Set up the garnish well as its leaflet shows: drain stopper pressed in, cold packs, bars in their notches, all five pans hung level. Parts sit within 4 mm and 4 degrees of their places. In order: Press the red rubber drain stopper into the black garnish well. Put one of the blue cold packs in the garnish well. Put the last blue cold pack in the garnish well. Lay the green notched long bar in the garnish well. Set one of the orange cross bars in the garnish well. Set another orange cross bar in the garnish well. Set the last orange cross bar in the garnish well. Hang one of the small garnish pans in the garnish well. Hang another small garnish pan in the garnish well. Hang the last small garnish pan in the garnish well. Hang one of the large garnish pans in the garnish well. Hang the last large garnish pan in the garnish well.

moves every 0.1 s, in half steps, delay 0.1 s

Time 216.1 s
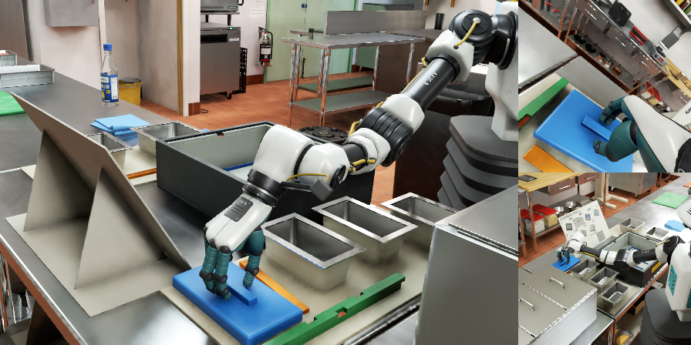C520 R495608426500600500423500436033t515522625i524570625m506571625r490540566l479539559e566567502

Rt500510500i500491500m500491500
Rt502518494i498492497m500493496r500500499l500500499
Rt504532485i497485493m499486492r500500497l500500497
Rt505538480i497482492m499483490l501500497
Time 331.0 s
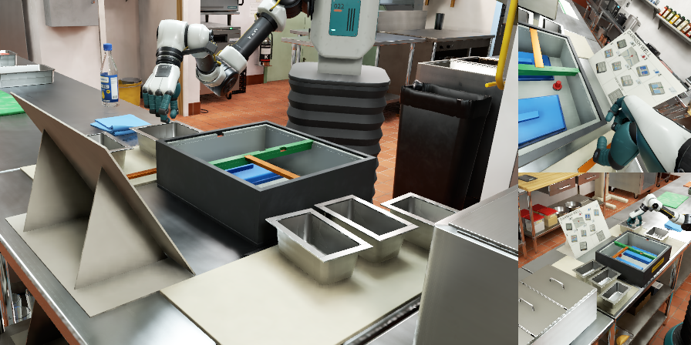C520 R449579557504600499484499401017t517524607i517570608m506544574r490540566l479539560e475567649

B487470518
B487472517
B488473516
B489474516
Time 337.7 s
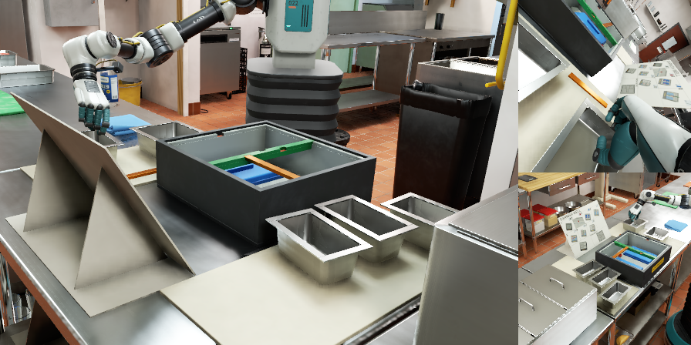C520 R401595574488599491563500422017t517525606i517570608m506544574r490540566l479539560e422550669

R601506440511496488500
R596518443511496488500
R583544454509496489500
R562566466507498493500
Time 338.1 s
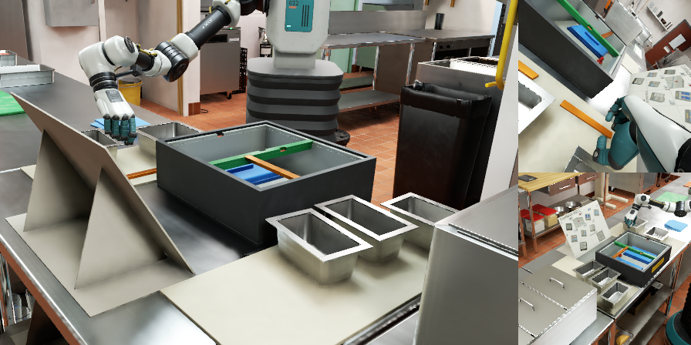C520 R421598562497600498565501424017t517525606i517570608m506544574r490540566l479539560e436558653

R535570484
R516556494
R504532502
hold
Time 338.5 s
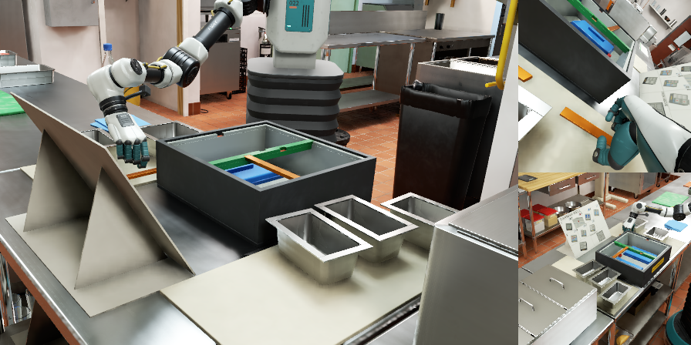C520 R427611558500600501566501425017t517525606i517570608m506544574r490540566l479539560e445560645

hold
hold
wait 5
R501494504
hold
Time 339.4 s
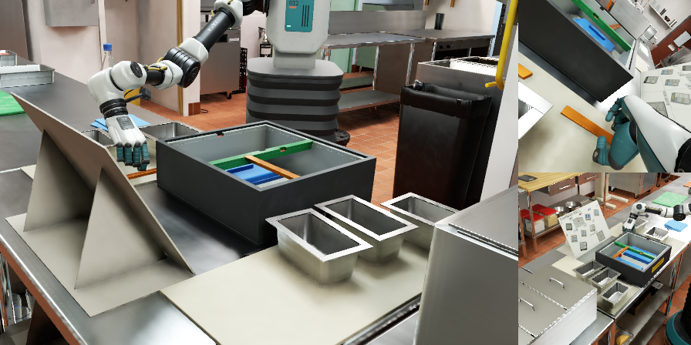C520 R427612559499600501566501425017t517525606i517570608m506544574r490540566l479539560e446561645

hold
hold
R501508502499498498500
R498522501
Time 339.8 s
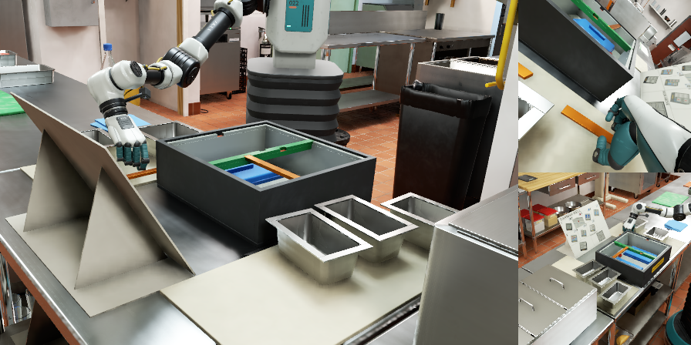C520 R427612559499600501566501425017t517525606i517570608m506544574r490540566l479539560e446561646

R500526500
R503522501
R504512502
hold
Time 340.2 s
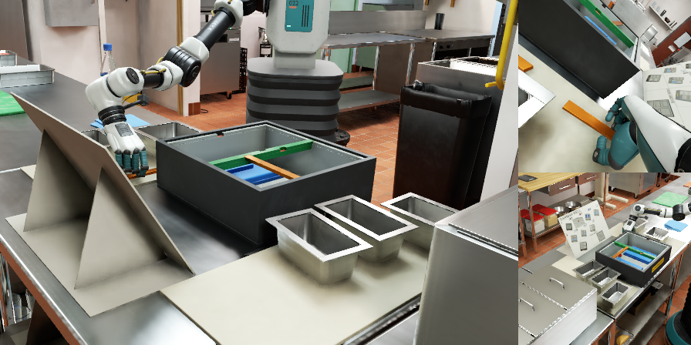C520 R426617558500600500566500425017t517525606i517570608m506544574r490540566l479539560e447560643

hold
hold
Rt500505500i500495500
hold
Ri501495500
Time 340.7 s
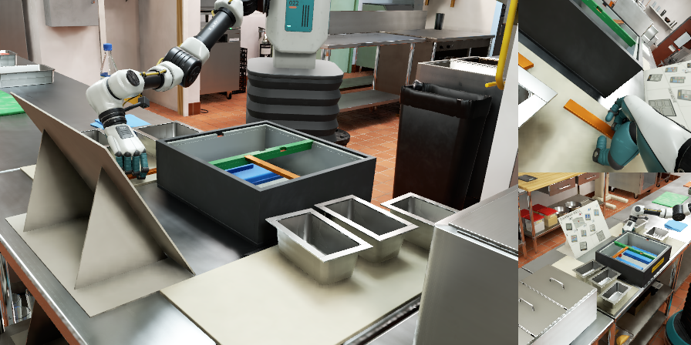C520 R426618558500600500566500425016t517525606i517569608m506544574r490540566l479539560e447560643

Ri501495500
Rt500501500i501495500
Rt500501500i500495500
Rt500503500i500500499
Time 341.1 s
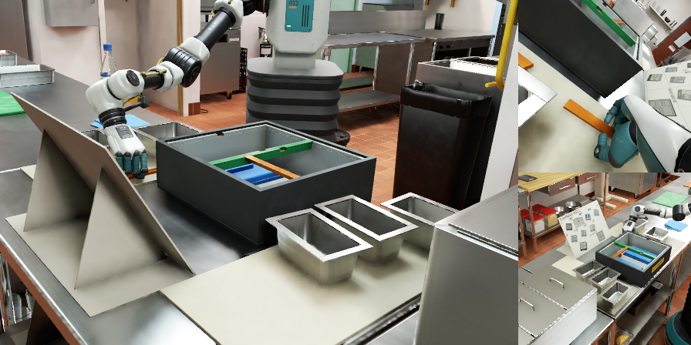C520 R426618558500600500566500425008t517530607i518562608m506544574r490540566l479539560e447560643

Rt500500499i500499499
Rt501502498i501496498m500500499r500500499l500500499
R502498503t500505497i501492497m500500497r500500497l501500497
Rt501508497i502491496
R502500503i501492496m500500497r500500497
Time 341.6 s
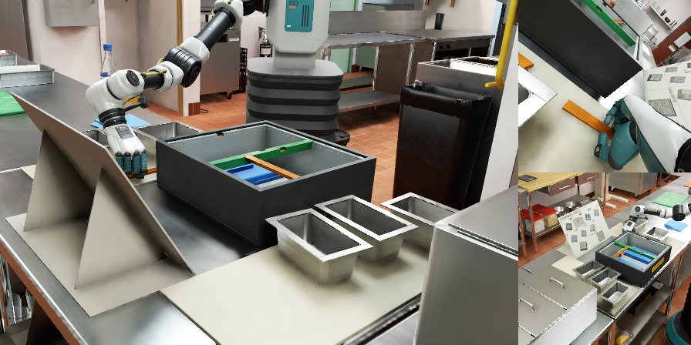C520 R426618558500600500566500425006t518531606i518560608m506544573r490540565l478539559e447560643

Ri501491496m500500497r500500497l501500497
Ri501491496m500500497
R502498503m500500497r500500497
Rm500500497r500501497l500500498
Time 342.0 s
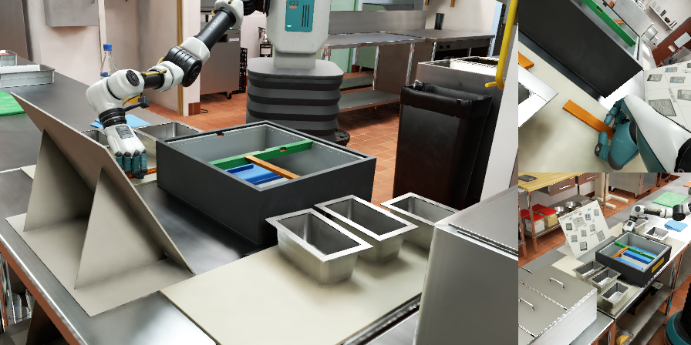C520 R426618559500600500566500425006t518532606i518560608m507544569r490540561l479539555e447560643

hold
Rm500500497r500501497l500501498
hold
hold
R502482503t500507496m500501498r500501499l500501499
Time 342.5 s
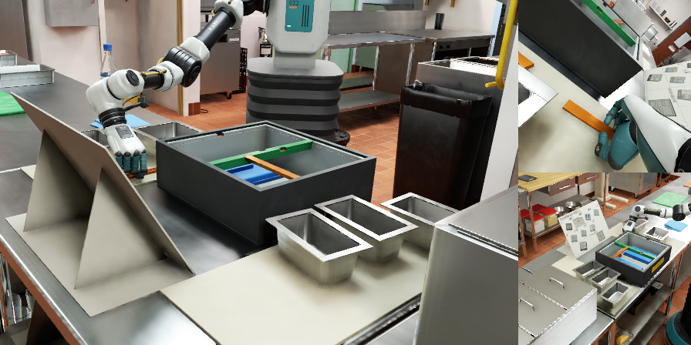C520 R426618559500600500567500425005t518532606i518560608m507544565r490541557l479540552e447560643

R501462502
R503434501
R503412501i502490495r499501499l500501499
R502396503
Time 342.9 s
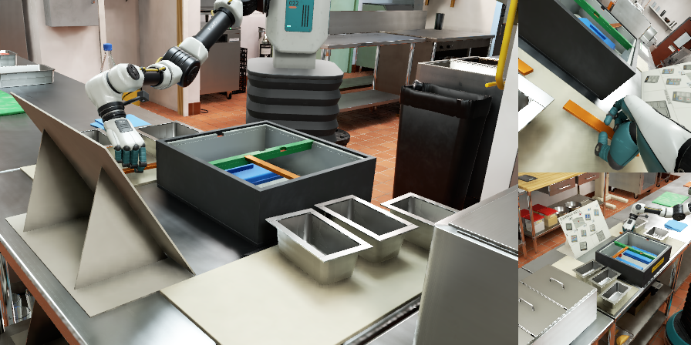C520 R426612558500600500566500425006t518532606i518561608m507545563r490542557l478541551e445560645

R501392502
R503394501
R503400501
R501420502
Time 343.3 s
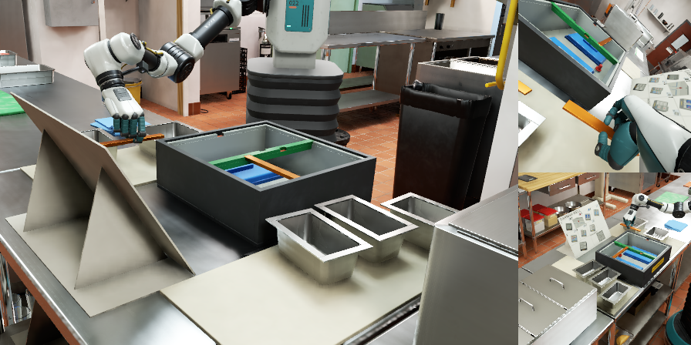C520 R426592558500600500566500425006t518532606i518560608m507545563r490542556l478542551e441557646

R501440502
R504468502
hold
R502496503
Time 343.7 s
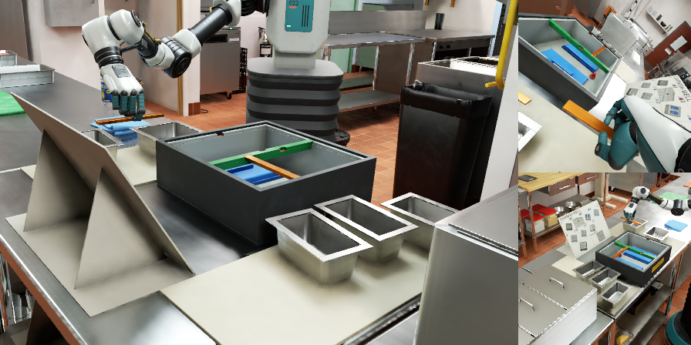C520 R426580558500600500566500425006t518532606i518560608m507545563r490542556l478542551e439553644

hold
hold
B500502499
B501508497
R504494502 B503516493
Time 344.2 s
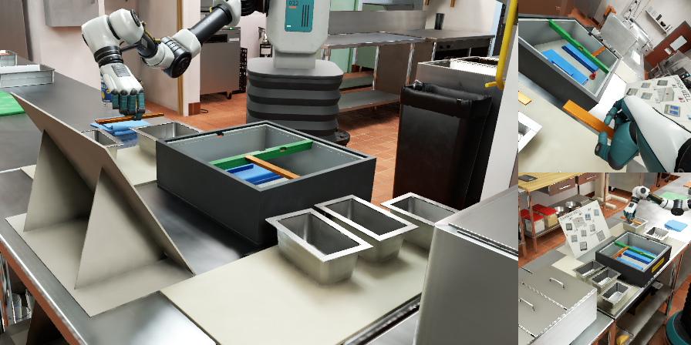C520 R426580559500600500566500425006t518532606i518560608m507545563r490542556l478542551e439553644

B504525489
B505534486
B507541483
B508547480
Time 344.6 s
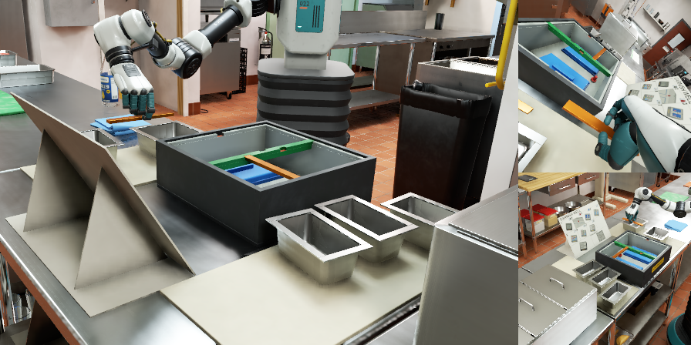C520 R434580560500600500563500423006t518532606i518560608m507545563r490542556l478542551e448553646

B509553477
B510559475
B511563473
B512566472
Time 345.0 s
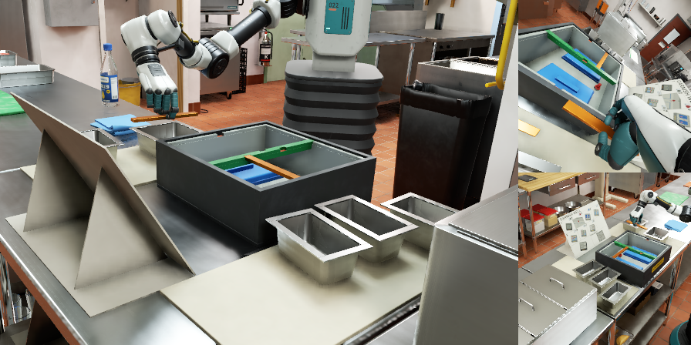C520 R448580564500600500558500418006t518532606i518560608m507545563r490542556l478542551e468553647

B512567471
B512570470
B512569471
B512567472
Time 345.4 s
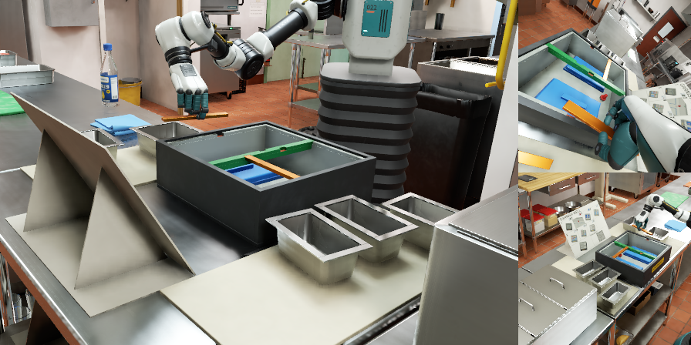C520 R467580566500600500550500414006t518532606i518560608m507545563r490542556l478542551e493553648

B512565472
B511562473
B510557476
B509552478
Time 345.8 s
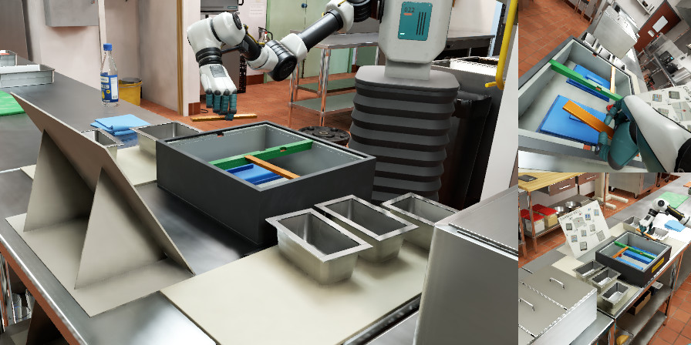C520 R484580567500600500543500410006t518532606i518560608m507545563r490542556l478542551e518553646

B507545481
B506539483
B505531487
B504522490
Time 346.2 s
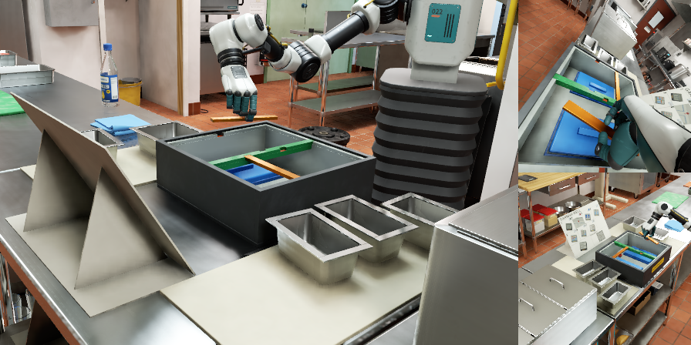C520 R496580567500600500538500407006t518532606i518560608m507545563r490542556l478542551e535553644

B502514494
hold
hold
hold
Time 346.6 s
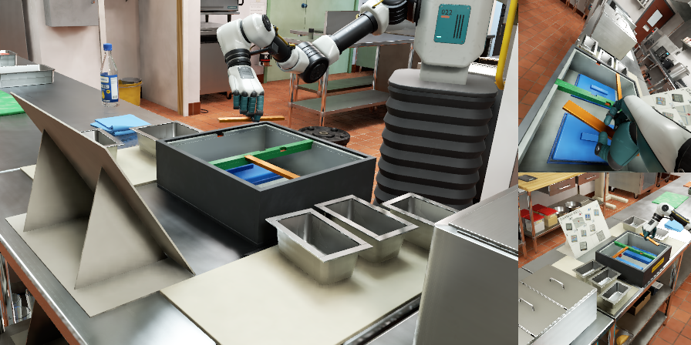C520 R499580567500600500537500407006t518532606i518560608m507545563r490542556l478542551e541553643

hold
hold
hold
hold
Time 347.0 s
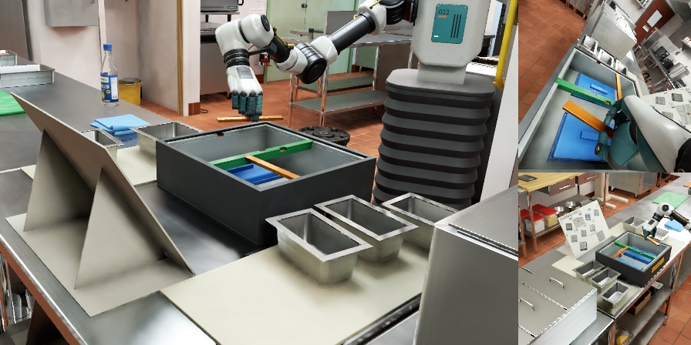C520 R499580567500600500537500407006t518532606i518560608m507545563r490542556l478542551e541553643

hold
hold
hold
hold
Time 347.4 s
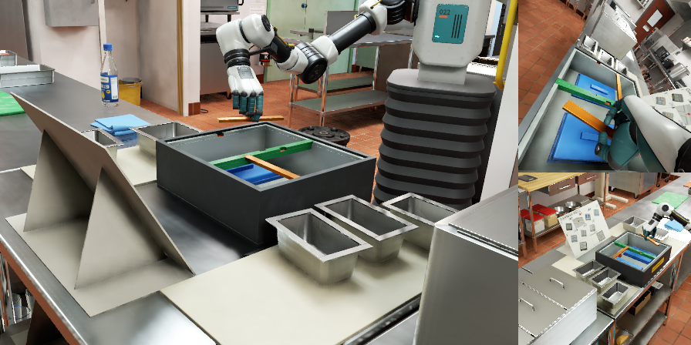C520 R499580567500600500537500407006t518532606i518560608m507545563r490542556l478542551e541553643

R513496491497510499500
R522498483496520501500
R533502473496530501500
R535502467493536500500
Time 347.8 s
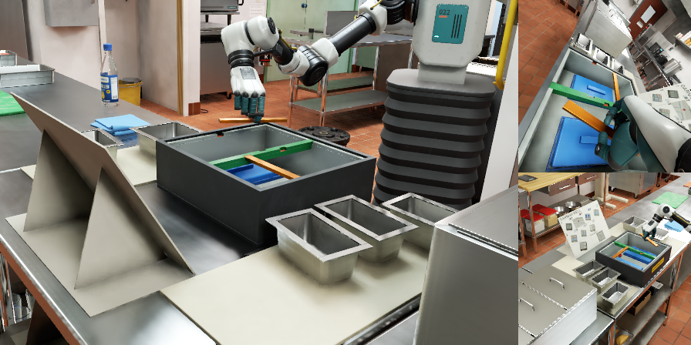C520 R501580564500600498528498404006t518532606i518560608m507545563r490542556l478542551e542555644

R539502462493540500500
R539502462491542501500
R542502462491542501500
R540502463492542503500
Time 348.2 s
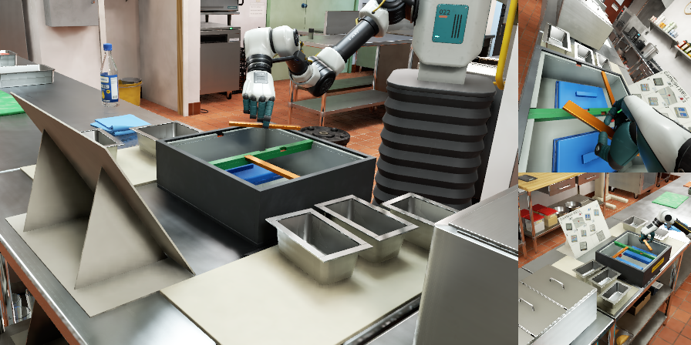C520 R508581557499600493501493400006t518532606i518560608m507545563r490542556l478542551e548563644

R540502463492542503500
R541502461493540504500
R541502461493540504500
R541502461493540504500
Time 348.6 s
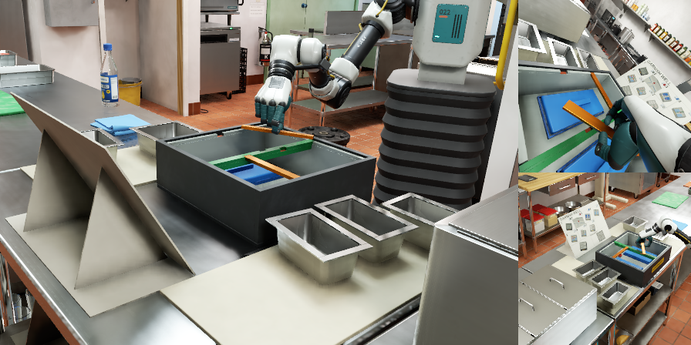C520 R516583549495599489473488405006t518532606i518560608m507545563r490542556l478542551e560571639

R540502463493542504500
R540504463494542506500
R539502462494542506500
R541502461496540508500
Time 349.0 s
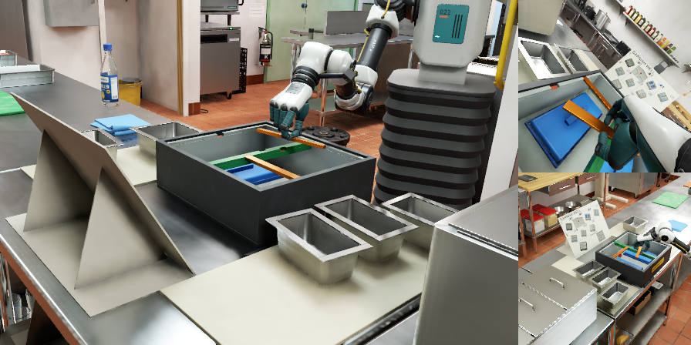C520 R523584541489599487447483417006t518532606i518560608m507545563r490542556l478542551e576575630

R539502464497538507500
R535504467497536507500t499507496r500501500
R527508475496528505500
R519512485498518504500
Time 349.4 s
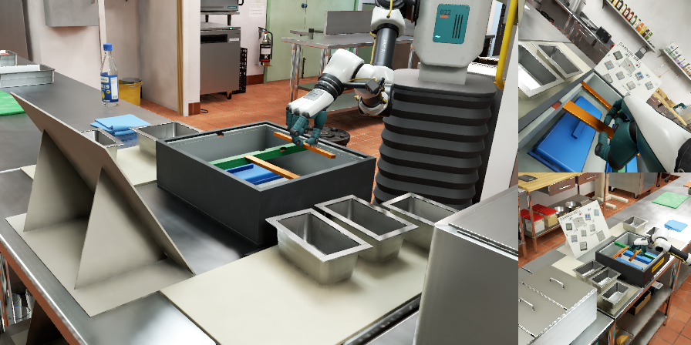C520 R530585533482598488428479434006t518532606i518560608m507545563r490543556l478542551e590574621

R508508494499508503500
R504502499
hold
hold
